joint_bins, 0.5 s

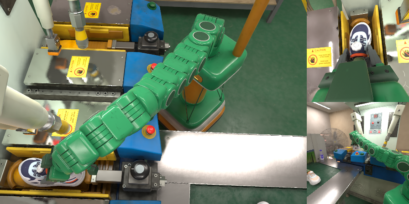R joints -27 26 6 -4 -33 31 47, 969 114 224, 47 -40 -79, -65 -76 -1, 57. Camera 867 456 981, -35 -35 -87, -73 68 2

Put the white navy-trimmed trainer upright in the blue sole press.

119 129 136 131 129 122 130 107
